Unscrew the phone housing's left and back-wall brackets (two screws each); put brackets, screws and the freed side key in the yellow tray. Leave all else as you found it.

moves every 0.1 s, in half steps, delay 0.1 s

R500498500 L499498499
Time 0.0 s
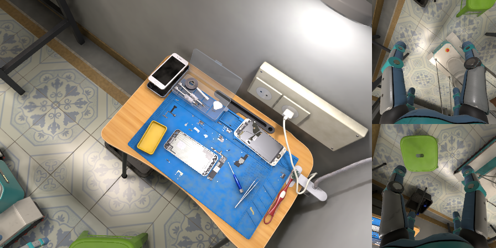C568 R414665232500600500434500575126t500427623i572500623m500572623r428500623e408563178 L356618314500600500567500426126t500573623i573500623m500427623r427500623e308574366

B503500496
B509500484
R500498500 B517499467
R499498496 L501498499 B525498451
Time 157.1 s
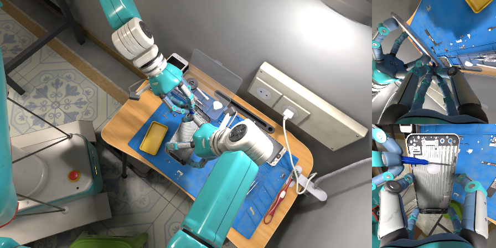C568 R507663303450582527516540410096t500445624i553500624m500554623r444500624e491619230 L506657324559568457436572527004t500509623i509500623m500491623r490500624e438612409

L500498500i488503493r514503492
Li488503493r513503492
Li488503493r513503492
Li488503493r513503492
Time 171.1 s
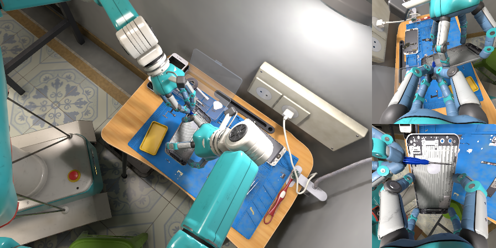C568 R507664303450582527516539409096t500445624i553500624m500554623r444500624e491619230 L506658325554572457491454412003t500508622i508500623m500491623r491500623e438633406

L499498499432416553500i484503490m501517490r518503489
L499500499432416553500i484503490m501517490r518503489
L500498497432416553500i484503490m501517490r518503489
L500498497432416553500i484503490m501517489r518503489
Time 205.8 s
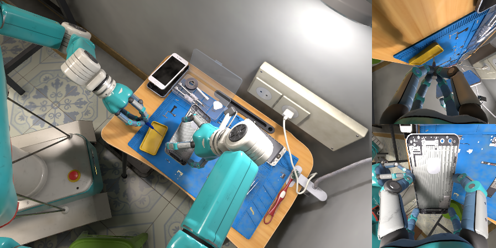C568 R507663303450582527516540410096t500445624i553500624m500554623r444500624e491619230 L475678324564569466531517594004t500509623i508500623m500491623r490500624e413682394

Li488502493m501512493r513502493
Li488502493m501512493r513502493
Li488502493m501512493r513502493
Li488502493m501512493r513502493
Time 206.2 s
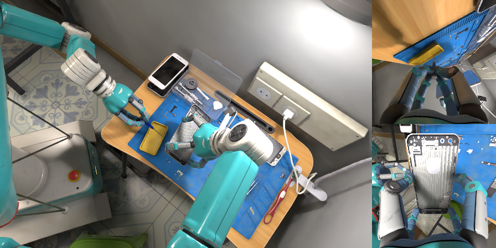C568 R507663303450582527516540410096t500445624i553500624m500554623r444500624e491619230 L475678324564569466531517594004t500509623i508500623m500491623r490500624e413682394

Li488502493m501512493r513502493
Li488502493m501512493r513502493
Li488502493m501512493r513502493
L500498500i488502493m501512493r513502493
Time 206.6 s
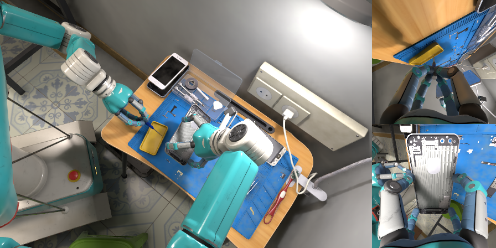C568 R507663303450582527516540410096t500445624i553500624m500554623r444500624e491619230 L475678324564569466531517594004t500509623i508500623m500491623r490500624e413682394

L503498500i488502493m501512493r513502493
L504498499i488502493m501512493r513502493
L504496499i488502493m501512493r513502493
L504496496i488502493m501512493r513502493
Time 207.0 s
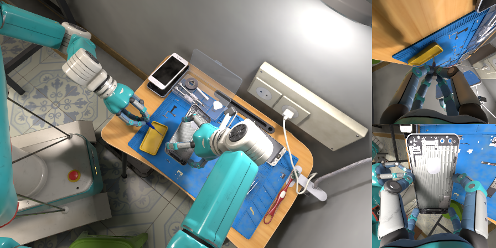C568 R507663303450582527516540410096t500445624i553500624m500554623r444500624e491619230 L476678324564569466531517594004t500509623i508500623m500491623r490500624e413682394

L504496496i488502493m501512493r513502493
L503496497i488502493m501512493r513502493
L504496499i488502494m501512493r513502493
L506496497i488502494m501512493r513502493
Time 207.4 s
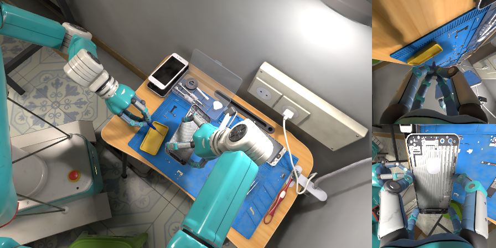C568 R507663303450582527516540410096t500445624i553500624m500554623r444500624e491619230 L477678323564569466531517594003t500509623i508500623m500491623r490500624e414682393

L506496497i488502494m501512493r513502493
L503494497i488502493m501512493r513502493
L501494499i488502493m501512493r513502493
L500486500i488502493m501512493r513502493
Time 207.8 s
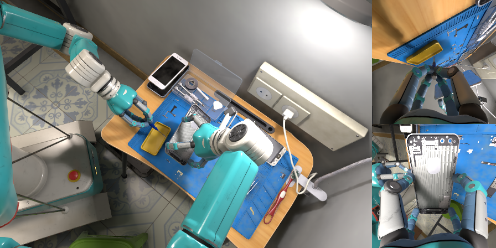C568 R507663303450582527516540410096t500445624i553500624m500554623r444500624e491619230 L478677323564569466531517594004t500509623i509500623m500491623r490500624e415681392

L497478500i488502493m501512493r513502493
L496480501i488502493m501512493r513502493
Li488502493m501512493r513502493
Li488502493m501512493r513502493
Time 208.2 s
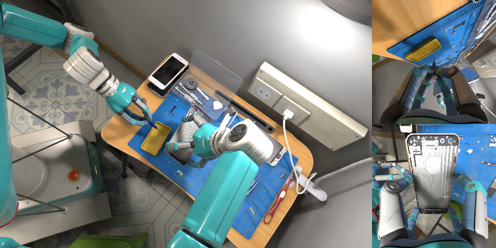C568 R507663303450582527516540410096t500445624i553500624m500554623r444500624e491619230 L478674323565569466531517594004t500509623i508500623m500491623r490500624e416680392

L499496499i488502493m501512493r513502493
Li488502493m501512493r513502493
Li488502493m501512493r513502493
Li488502493m501512493r513502493
L499480501i488502493m501512493r513502493
L497458503i488502493m501512493r513502493
L488438519i488502493m501512493r513502493e531460526
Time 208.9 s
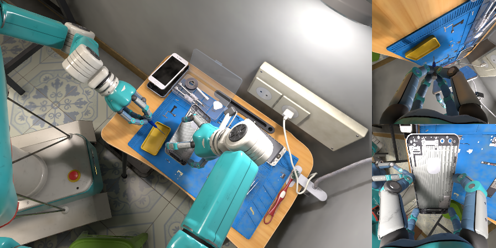C568 R507664303450582527516540410096t500445624i553500624m500554623r444500624e491619230 L478672323564569466531517594004t500509623i508500623m500491623r490500624e417680392

L475428544i488502493m501512493r513502493e527450551
R500498500501494499500 L467426562i488502493m501512493r513502493e517450560
R501500499502486496500 L461430567i488502493m501512493r513502493e508448568
R503500500502478493500 L461432570t500491495i487502493m501513492r514502492e501450567
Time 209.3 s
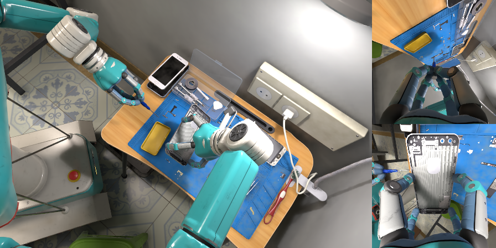C568 R508664303450582527519540410096t500445624i553500624m500554623r444500624e491619231 L472658333565568466531517594004t500509623i508500623m500491623r490500624e422671400

R506500500502472490500 L461432570i487502493m501513492r514502492e495442572
R506502500503468489500 L466438563i487502493m501513493r514502492e490444566
R506500500503466489500 L470446554t500492495i488502493m501512493r513502493e487450557
R504500502503464489500 L478460539i488502493m501512493r513502493e485458546
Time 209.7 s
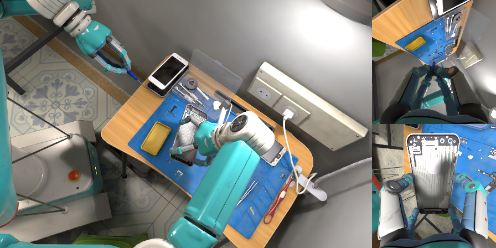C568 R509665303451586517540540418096t500445624i553500624m500554623r444500624e491618235 L465644347565568466531517594003t500508623i509500623m500491623r490500623e422659414

R504502502502466487500 L486474526i488502493m501512493r513502493e487466536
R506502500502466487500 L492484512t500492496i488502493m501512493r513502493e490480522
R506502500503466489500 L496492504i488502493m501512493r513502493e495494507
R506500500503466489500 Li488502493m501512493r513502493e499500501
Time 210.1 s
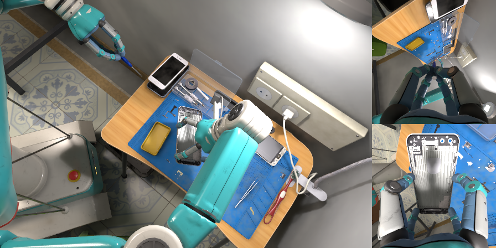C568 R510666303456589507563537432096t500445624i553500624m500554623r444500624e491618240 L462640352565568466531517594004t500509623i509500623m500491623r490500624e419652422

R504502499502466487500 Li488502493m501512493r513502493
R504502499501466489500 Li488502493m501512493r513502493
R504500502502466490500 Li488502493m501512493r513502493
R504500502503466489500 Li488502493m501512493r513502493
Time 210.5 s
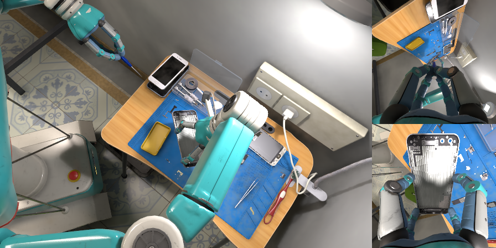C568 R512667303463593498581532451096t500445624i553500624m500554623r444500624e491617244 L462640352565568466531517594003t500508623i509500623m500491623r490500624e419651422

R506502500503466489500 Li488502493m501512493r513502493
R504502499503466489500 Li488502493m501512493r513502493
R504502499503466489500 Li488502493m501512493r513502493
R504502499503466489500e500490500 Li488502493m501512493r513502493
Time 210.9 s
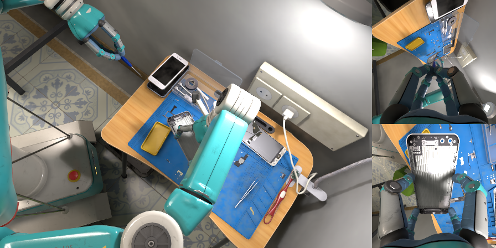C568 R513668303472595491593525474096t500445624i553500624m500554623r444500624e491616245 L462640352565568466531517594003t500508623i509500623m500491623r490500624e419651422

R506502500503466489500 Li488502493m501512493r513502493
R506500500503468489500 Li488502493m501512493r513502493
R504500499503468489500 Li488502493m501512493r513502493
R503512497506468486500 Li488502493m501512493r513502493
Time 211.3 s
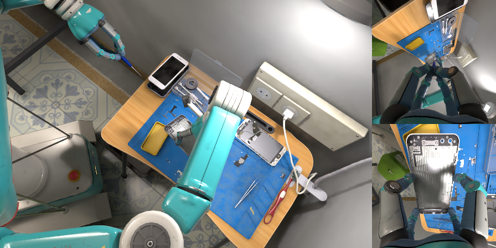C568 R515669303482598488598518499096t500445624i553500624m500554623r444500624e491615245 L462640352565568466531517594003t500508623i509500623m500491623r490500624e419651422

R501526499509472483500 Li488502493m501512493r513502493
R499538496515484484500 Li488502493m501512493r513502493
R496544496518494487500 Li488502493m501512493r513502493
R496538496515498489500 Li488502493m501512493r513502493
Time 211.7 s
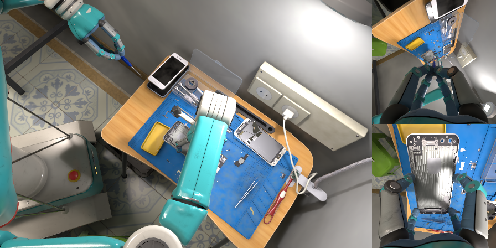C568 R516676302495600494599506516096t500445624i553500624m500554623r444500624e491617240 L462640352565568466531517594003t500508623i509500623m500491623r490500624e419651422

R496522498510500493500 Li488502493m501512493r513502493
R499508499 Li488502493m501512493r513502493
R500500500503500497500 Li488502493m501512493r513502493
R499498501501500499500 Li488502493m501512493r513502493
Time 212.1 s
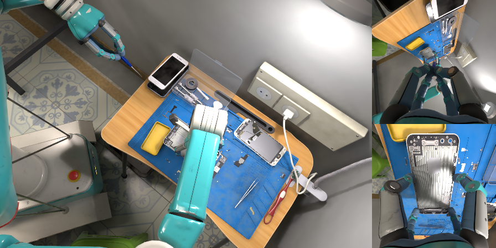C568 R515681302500600500599500516096t500445624i553500624m500554623r444500624e491620234 L462640352565568466531517594003t500508623i509500623m500491623r490500624e419651422

Li488502493m501512493r513502493
Li488502493m501512493r513502493
R497498494515500489500 Li488502493m501512493r513502493
R495498488534500475500e490498417 Li488502493m501512493r513502493
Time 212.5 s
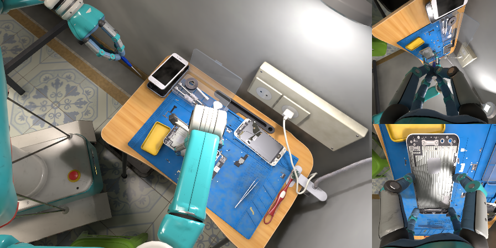C568 R515681303501600502599499516096t500445624i553500624m500554623r444500624e491620234 L462640352565568466531517594003t500508623i509500623m500491623r490500624e419651422

R496496493518500487500 Li488502493m501512493r513502493
R501496504481500515500 Li488502493m501512493r513502493
R504496510471500521500 Li488502493m501512493r513502493
R500496503484500512500 Li488502493m501512493r513502493
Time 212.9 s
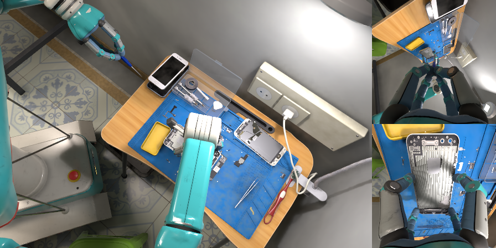C568 R516681302502600504599497516096t500445624i553500624m500554623r444500624e491620229 L462640352565568466531517594003t500508623i509500623m500491623r490500624e419651422

Li488502493m501512493r513502493
Li488502493m501512493r513502493
Li488502493m501512493r513502493
R499496499504500496500 Li488502493m501512493r513502493
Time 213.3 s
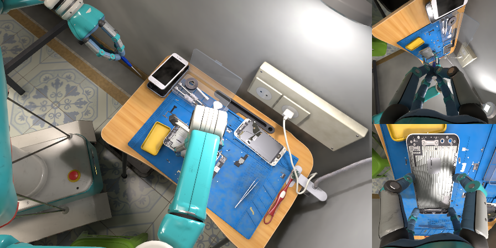C568 R515681302500600500599500516096t500445624i553500624m500554623r444500624e491620234 L462640352565568466531517594003t500508623i509500623m500491623r490500624e419651422

R497496497510500493500 Li488502493m501512493r513502493
R496496496515500489500 Li488502493r513502493
R494496497518500487500 Li488502493r513502493
R497496497516500488500 Li488502494m501512494r513502493
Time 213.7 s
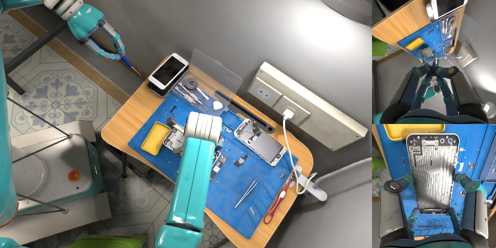C568 R515681302506600508598493516096t500445624i553500624m500554623r444500624e491620229 L462640352565568466531517594003t500508623i509500623m500491623r490500624e419651422

R499496499512500492500 Li488502494m501512494r513502493
Li488502493m501512493r513502493
Li488502493m501512493r513502493
Li488502493m501512493r513502493
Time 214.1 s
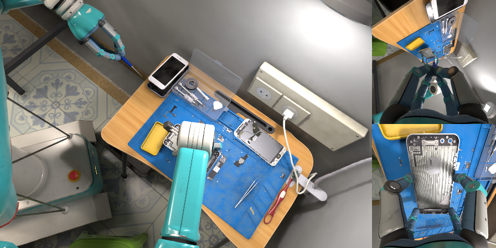C568 R515681301510598515598487516096t500445624i553500624m500554623r444500624e490620224 L462640352565568466531517594003t500508623i509500623m500491623r490500624e419651422

Li488502493m501512493r513502493
Li488502493m501512493r513502493
Li488502493m501512493r513502493
Li488502493m501512493r513502493
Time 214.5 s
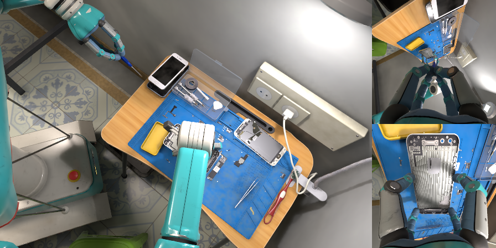C568 R515681302510598515598487516096t500445624i553500624m500554623r444500624e490620224 L462640352565568466531517594003t500508623i509500623m500491623r490500624e419651422

Li488502493m501512493r513502493
Li488502493m501512493r513502493
Li488502493m501512493r513502493
Li488502493m501512493r513502493
Li488502493m501512493r513502493
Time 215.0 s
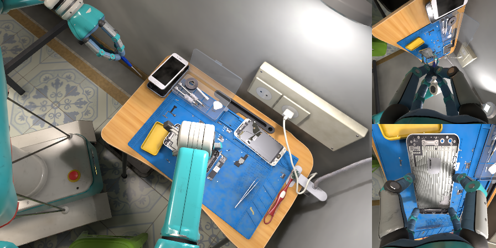C568 R515681302510598515598487516096t500445624i553500624m500554623r444500624e490620224 L462640352565568466531517594003t500508623i509500623m500491623r490500624e419651422

Li488502493m501512493r513502493
Li488502493m501512493r513502493
Li488502493m501512493r513502493
Li488502493m501512493r513502493
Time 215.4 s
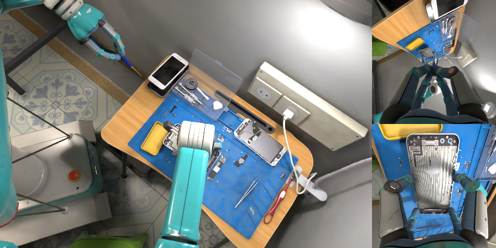C568 R515681302510598515598487516096t500445624i553500624m500554623r444500624e490620224 L462640352565568466531517594003t500508623i509500623m500491623r490500624e419651422

R499496499 Li488502493m501512493r513502493
Li488502493m501512493r513502493
Li488502493m501512493r513502493
Li488502493m501512493r513502493
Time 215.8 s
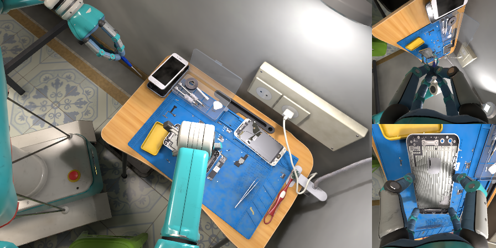C568 R515681301510598515598487516096t500445624i553500624m500554623r444500624e490620224 L462640352565568466531517594003t500508623i509500623m500491623r490500624e419651422

Li488502493m501512493r513502493
Li488502493m501512493r513502493
Li488502493m501512493r513502493
Li488502493m501512493r513502493
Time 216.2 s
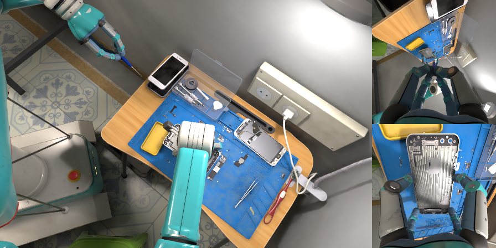C568 R515681301510598515598487516096t500445624i553500624m500554623r444500624e490620224 L462640352565568466531517594003t500508623i509500623m500491623r490500624e419651422

Li488502493m501512493r513502493
Li488502493m501512493r513502493
Li488502493m501512493r513502493
Li488502493m501512493r513502493
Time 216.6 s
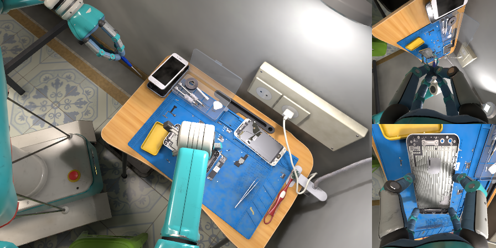C568 R515681301510598515598487516096t500445624i553500624m500554623r444500624e490620224 L462640352565568466531517594003t500508623i509500623m500491623r490500624e419651422

Li488502493m501512493r513502493
Li488502493m501512493r513502493
Li488502493m501512493r513502493
Lt500492495i488502493m501512493r513502493
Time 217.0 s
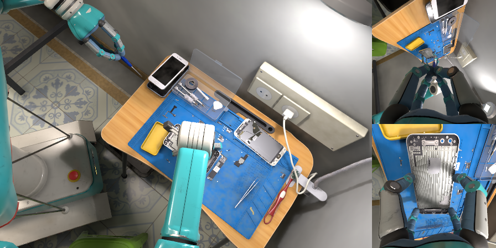C568 R515681301510598515598487516096t500445624i553500624m500554623r444500624e490620224 L462640352565568466531517594003t500508623i509500623m500491623r490500624e419651422

Li488502493m501512493r513502493
Li488502493m501512493r513502493
Li488502493m501512493r513502493
Li488502494m501512494r513502494
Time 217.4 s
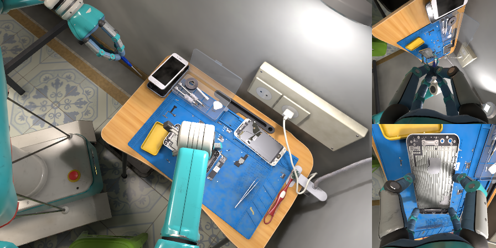C568 R515681301510598515598487516096t500445624i553500624m500554623r444500624e490620224 L462640352565568466531517594003t500508622i509500623m500491623r490500624e419651422

Li488502494m501512494r513502494
Li488502494m501512493r513502493
Li488502494m501512493r513502493
Lt500492496i488502493m501512493r513502493
